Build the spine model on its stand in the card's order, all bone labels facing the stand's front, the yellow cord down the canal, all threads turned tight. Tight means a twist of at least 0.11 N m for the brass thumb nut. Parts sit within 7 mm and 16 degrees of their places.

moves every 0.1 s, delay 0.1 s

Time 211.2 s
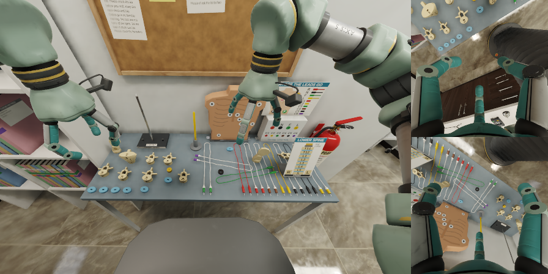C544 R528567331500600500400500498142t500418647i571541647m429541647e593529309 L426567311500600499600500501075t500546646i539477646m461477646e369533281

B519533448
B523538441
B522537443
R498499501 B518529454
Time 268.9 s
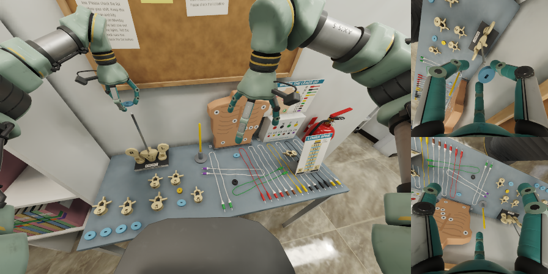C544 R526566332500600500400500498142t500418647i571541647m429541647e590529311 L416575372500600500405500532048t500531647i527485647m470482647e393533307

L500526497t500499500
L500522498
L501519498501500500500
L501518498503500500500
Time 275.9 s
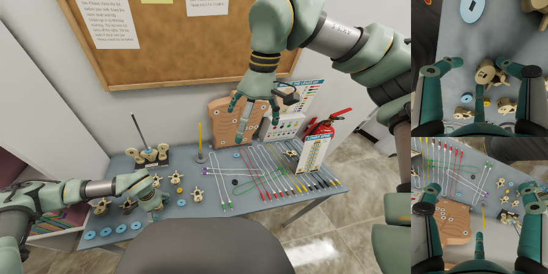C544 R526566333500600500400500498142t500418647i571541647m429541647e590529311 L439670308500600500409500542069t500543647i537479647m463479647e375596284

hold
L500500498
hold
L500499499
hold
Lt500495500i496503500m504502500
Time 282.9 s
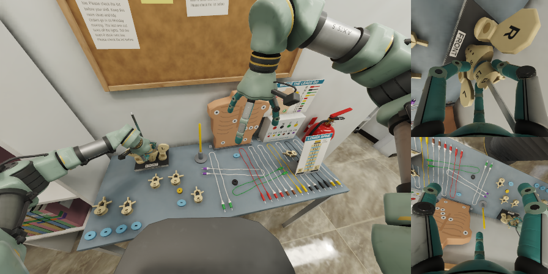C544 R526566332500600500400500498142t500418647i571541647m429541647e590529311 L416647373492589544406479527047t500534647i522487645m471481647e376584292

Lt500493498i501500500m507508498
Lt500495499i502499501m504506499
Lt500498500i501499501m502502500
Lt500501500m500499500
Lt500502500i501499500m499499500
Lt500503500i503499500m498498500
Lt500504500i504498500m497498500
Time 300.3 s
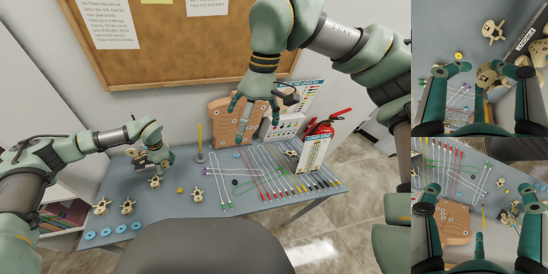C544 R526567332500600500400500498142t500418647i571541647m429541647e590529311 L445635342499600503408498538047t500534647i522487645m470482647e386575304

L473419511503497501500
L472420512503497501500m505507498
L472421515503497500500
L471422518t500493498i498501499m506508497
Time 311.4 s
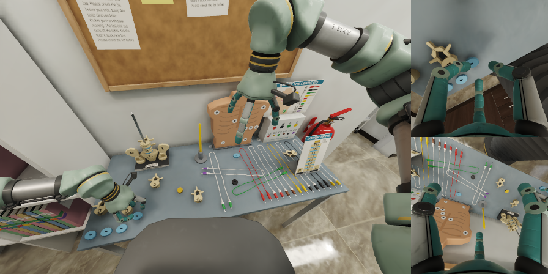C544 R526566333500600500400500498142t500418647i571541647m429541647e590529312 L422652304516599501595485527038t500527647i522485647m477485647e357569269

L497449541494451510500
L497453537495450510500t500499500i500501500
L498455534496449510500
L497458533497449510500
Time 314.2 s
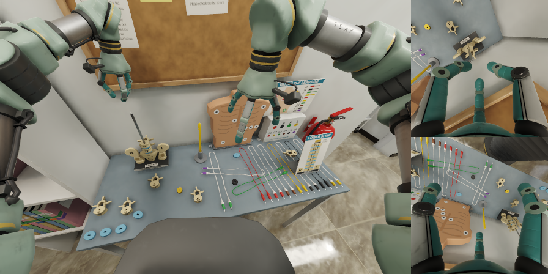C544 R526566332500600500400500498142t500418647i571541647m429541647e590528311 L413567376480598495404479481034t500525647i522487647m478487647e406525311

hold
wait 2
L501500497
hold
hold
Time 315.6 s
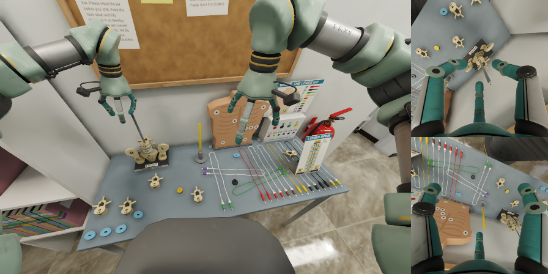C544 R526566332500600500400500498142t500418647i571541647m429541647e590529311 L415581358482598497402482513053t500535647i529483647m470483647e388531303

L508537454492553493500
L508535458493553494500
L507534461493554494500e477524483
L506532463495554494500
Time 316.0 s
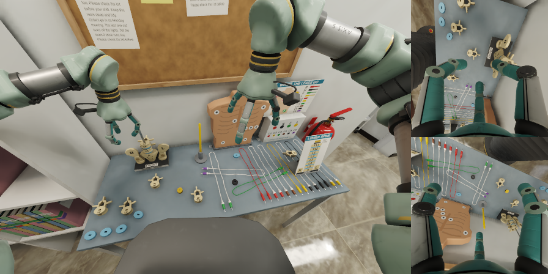C544 R526566333500600500400500498142t500418647i571541647m429541647e590529311 L418593344487599498424492565053t500535647i530483647m470483647e377539296

L505531465495554494500
L505531466496554494500
L505531467496554495500
L505532468497554495500
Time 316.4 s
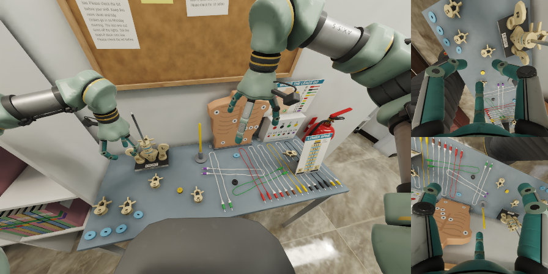C544 R526566333500600500400500498142t500418647i571541647m429541647e590529311 L419604334492600499474499596053t500535647i530483647m470483647e370545290

L505532469498554496500
L505533470498555496500
L505534470499555496500
L504536471499555496500
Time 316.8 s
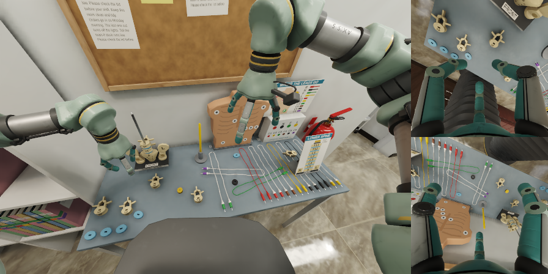C544 R526566333500600500400500498142t500418647i571541647m429541647e590529311 L421614324496600499533502594053t500535647i530483647m470483647e366550285

L504538471499555497500
L504540471500554498500
L504543471500555498500
L504548470500555499500
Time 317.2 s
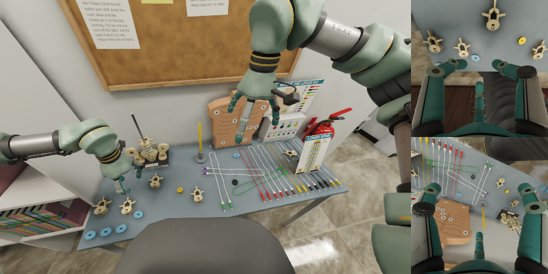C544 R526566333500600500400500498142t500418647i571541647m429541647e590529311 L422627315499600500580501560053t500535647i530483647m470483647e363555281

L504553469500554499500
L504562470500551500500e502523503
L503568471500545500500e504527505
L502565476500533500500e506527507
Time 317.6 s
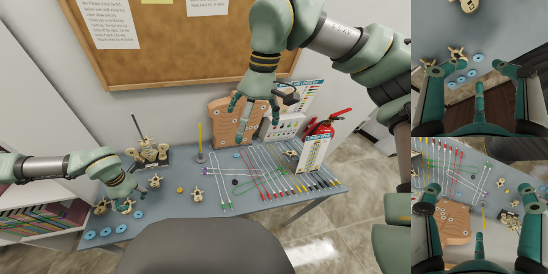C544 R526566333500600500400500498142t500418647i571541647m429541647e590529311 L423645307500600500600500506053t500535647i530483647m470483647e362562280

L501555481500521500500
L501535488
hold
L501505497
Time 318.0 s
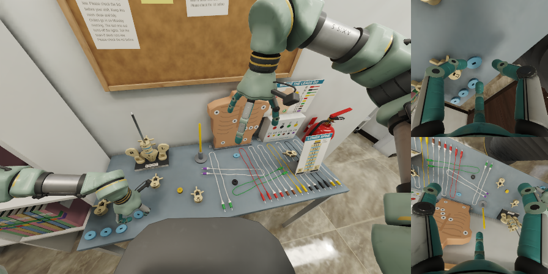C544 R526566333500600500400500498142t500418647i571541647m429541647e590529311 L423662301500600500598500481053t500535647i530483647m470483647e364570282

hold
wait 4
L500498500
hold
hold
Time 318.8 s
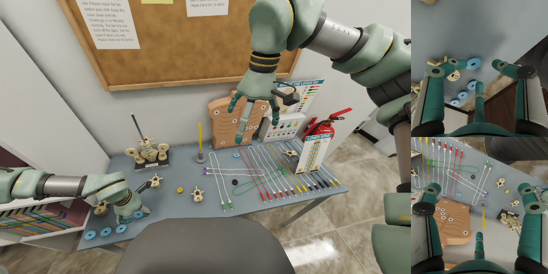C544 R526566333500600500400500498142t500418647i571541647m429541647e590529311 L423662301500600500598500481053t500535647i530483647m470483647e364571282

L501499500
hold
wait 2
L500512500500502499500
L500525500500503499500
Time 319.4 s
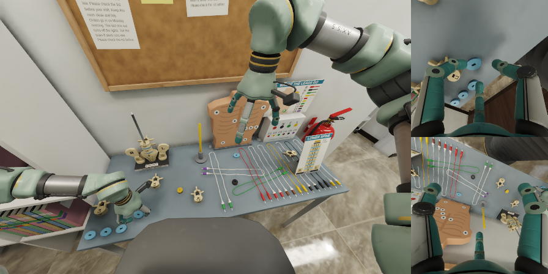C544 R526566333500600500400500498142t500418647i571541647m429541647e590529311 L423662301500600500598500481053t500535647i530483647m470483647e364571282

L500531500
L500528499
L500518499501501500500
hold
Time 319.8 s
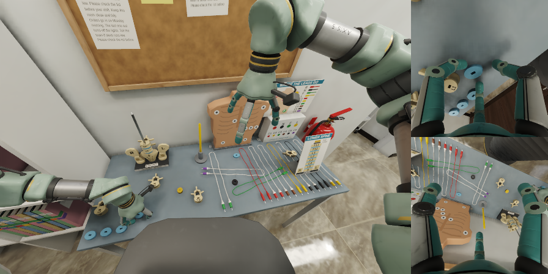C544 R526566333500600500400500498142t500418647i571541647m429541647e590529311 L423672302501600500598499479053t500535647i530483647m470483647e366575283

L501502499
hold
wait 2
Lt500495500i496503500m507504500
Lm508505500
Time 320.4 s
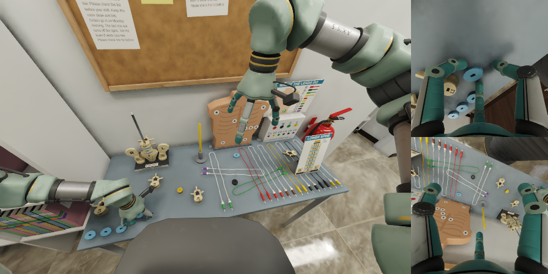C544 R526566333500600500400500498142t500418647i571541647m429541647e590529312 L423673302500600500598500478053t500535647i529482646m470483646e366577283

L501501499t500495500m504502500
Lt500495500i496503500m504502500
Lt500495500i496502500m503502500
Li496502500
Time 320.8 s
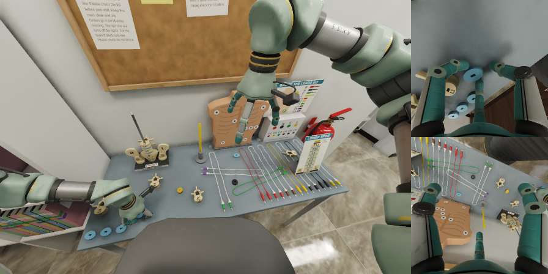C544 R526566333500600500400500498142t500418647i571541647m429541647e590529312 L423673302500600500598500478042t500529647i526485646m476486646e366577283

Lt500496499i495503499m504503499
Lt500487495i484509493m515509493
Lt500481491i476514487m524514487
Lt500486493i479511489m521511489
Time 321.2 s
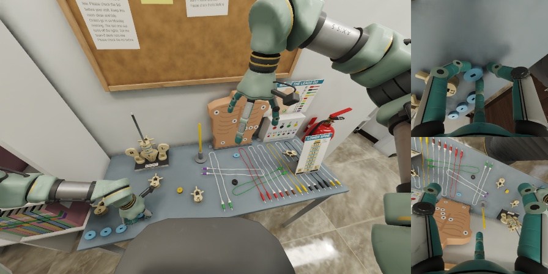C544 R526566333500600500400500498142t500418647i571541647m429541647e590529312 L423673302500600500598500478031t500522645i522488646m479489645e366577283

Lt500509504i500496502m499495502
Lt500512505m498494503
Lt500512505i500495503m498493503
Lt500504501m499493502
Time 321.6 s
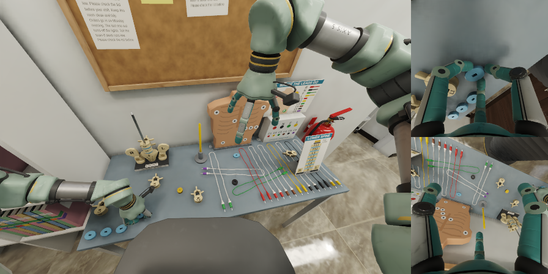C544 R526566333500600500400500498142t500418647i571541647m429541647e590529312 L423673302501600500598500478031t500522646i522490646m478491646e366577283

Li499497501
Li499497501m500495501
Lt500499500
L499499499m501496501
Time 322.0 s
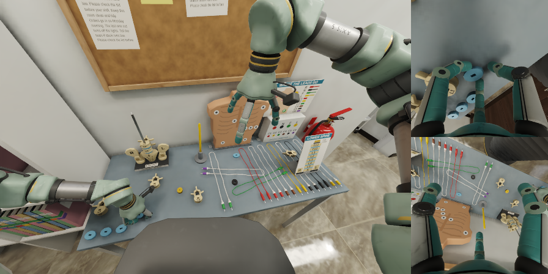C544 R526566333500600500400500498142t500418647i571541647m429541647e590529312 L423673302501600500598500478035t500526647i522488647m477487647e366577283

L498488500500499500500t500499500
L498473501500497500500i499497500
L499451507500490500500m502499500
L500443509500485500500i498500499m502501499
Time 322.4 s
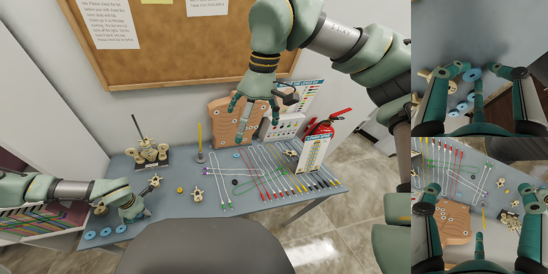C544 R526566333500600500400500498142t500418647i571541647m429541647e590529311 L423670302501600500598500479037t500525647i522485648m477484648e365575282

L500455508i498501499m502502499
Lm502503499
Li498502499m503503499
Li498502499
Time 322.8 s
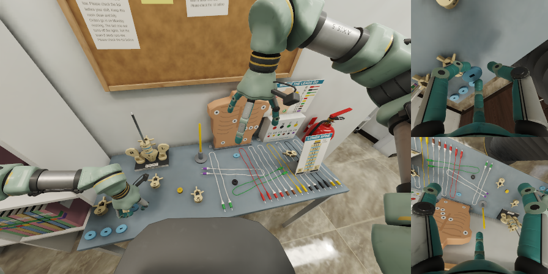C544 R526566333500600500400500498142t500418647i571541647m429541647e590529312 L422656305501600501600499492037t500525647i522485647m477485648e363568280

Lm503502499
Li497502498m503502498
Lm503502498
hold
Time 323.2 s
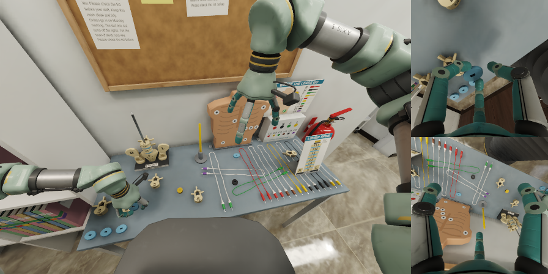C544 R526566333500600500400500498142t500418647i571541647m429541647e590529311 L423656305501600500600499492035t500525647i522487647m478487647e363568280

hold
L500485507500495500500m503501499
L498471516500490500500
L497458524500482500500
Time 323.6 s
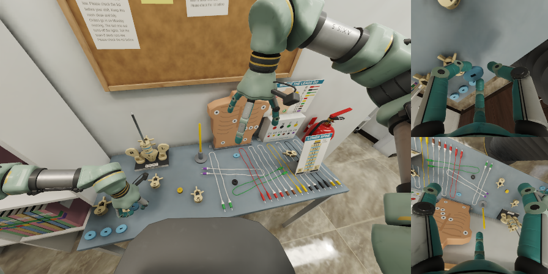C544 R526566333500600500400500498142t500418647i571541647m429541647e590529311 L422655305501600500600499493034t500525647i522488646m478488646e363568280

L496453527500476500500i497500500m504500499
L496449530500466501500
L496447531500457501500i496500500
L496449531500451501500
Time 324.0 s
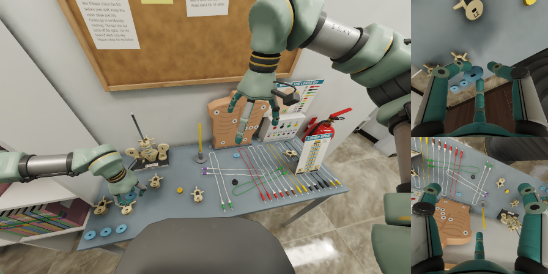C544 R526566333500600500400500498142t500418647i571541647m429541647e590529311 L421642313500600500599500516034t500525647i522488647m478488646e362561280

L497453528500448501500
L497457526501448501500
L498460524501448501500
L497462524501448500500e508487511
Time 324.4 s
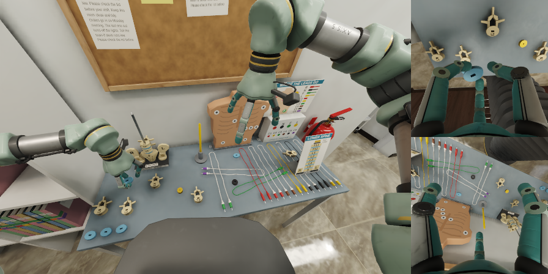C544 R526566333500600500400500498142t500418647i571541647m429541647e590529311 L420627323499600500576500565034t500525647i522487647m478488646e363556282

L498464523501447500500i495501498e508486511
L497465523501447500500
L498466523501447501500m504500500
L497466522500447501500
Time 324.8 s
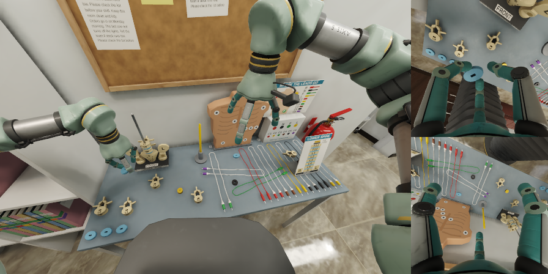C544 R526567333500600500400500498142t500418647i571541647m429541647e590529311 L419616331499600501528500596034t500525647i522488647m478488646e365553285

L497466523501447501500
L497467523501448500500m505500499
L497467523501448500500
L497466524501448500500m505500498
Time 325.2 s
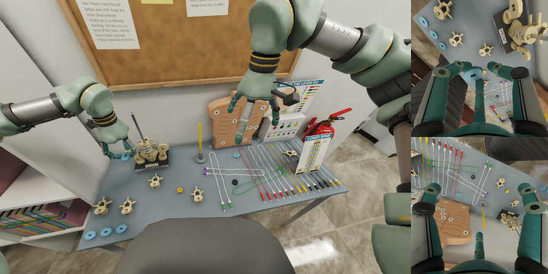C544 R526567333500600500400500498142t500418647i571541647m429541647e590529311 L417605338498600500471499596034t500525647i521488647m478487647e368549288

L497466525501447501500
L497465527501447501500m506501498
L497464529501447500500i496500499
L496462533502447500500
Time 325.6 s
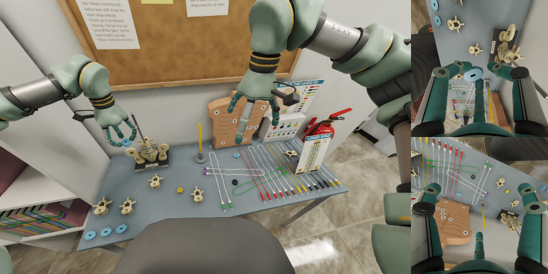C544 R526566333500600500400500498142t500418647i571541647m429541647e590529311 L416595346498600500423498564034t500525647i521488647m478487647e372545293

L495460538502448500500
L494457546501450500500
L493457552501455500500
L493465552501466500500m505501498
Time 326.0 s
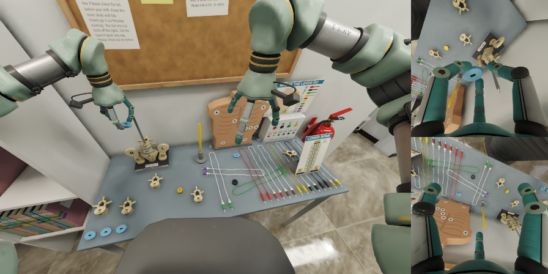C544 R526566332500600500400500498142t500418647i571541647m429541647e590529311 L414583358498600500401498512034t500525647i522488647m478487647e380539299

L494475546501478501500
L496486530501489501500
Lm505501498
L498497504i495500498
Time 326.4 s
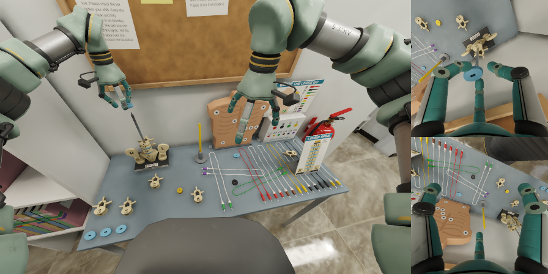C544 R526567332500600500400500498142t500418647i571541647m429541647e590529311 L412574374498600499402498481034t500525647i522488647m479488647e394532307

hold
hold
hold
Li494501499
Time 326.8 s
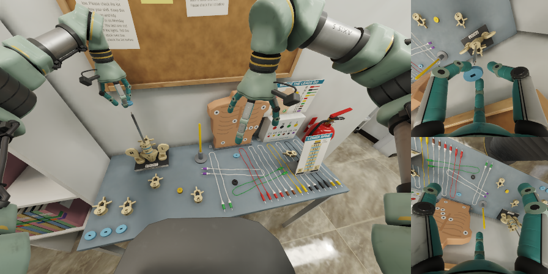C544 R526566332500600500400500498142t500418647i571541647m429541647e590529311 L412574375498600500402498480034t500525647i522487646m479488646e396532308

hold
hold
hold
hold
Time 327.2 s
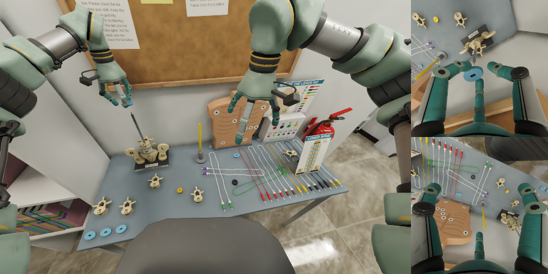C544 R526567332500600500400500498142t500418647i571541647m429541647e590529311 L412574375498600500402498480034t500525647i522487647m479488646e395532308

L501512499499501499500m505500499
L501524499i494501498
L500530499498501499500
L500527499
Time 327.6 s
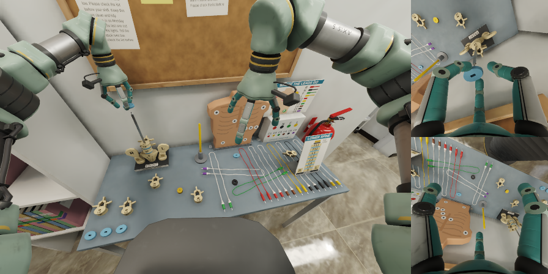C544 R526566332500600500400500498142t500418647i571541647m429541647e590529311 L412578375498600499402498481034t500525647i522488647m478487647e395534309

L500521498
L501518498
L501517498501501498500
L500516498501500495500m506501499
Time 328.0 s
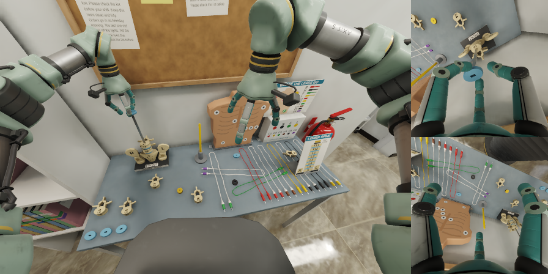C544 R526566332500600500400500498142t500418647i571541647m429541647e590529311 L412585375499600498402498481034t500525647i522488647m478487647e393539309

L499514498502500489500
L498511498503500483500
L498508498504500478500m506501498
L497506497505500476500
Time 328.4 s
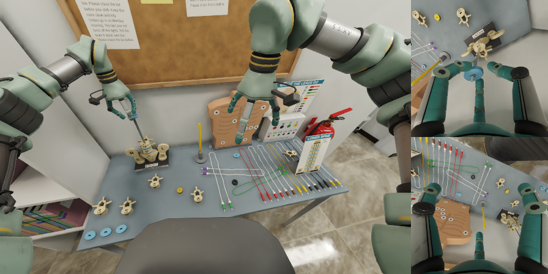C544 R526566332500600500400500498142t500418647i571541647m429541647e590529311 L411590375511599500402511482034t500525647i522488647m479488647e390544308

L497506498505499475500i494500498
L498506498505499476500
L499505498504499479500i494499498m505500498
L499505498504500483500
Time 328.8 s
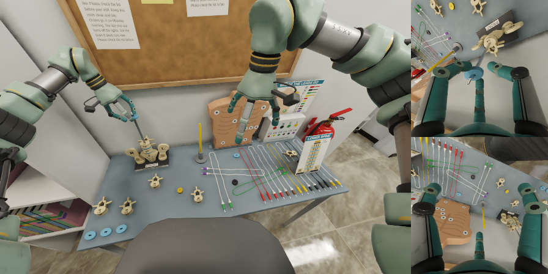C544 R526566332500600500400500498142t500418647i571541647m429541647e590529311 L411592375536593505409537482033t500525647i522488646m479488647e383552304

L500507498502500492500
L501513498500500500500i493500499m505499499
L502525499499500506500
L503539499499500508500
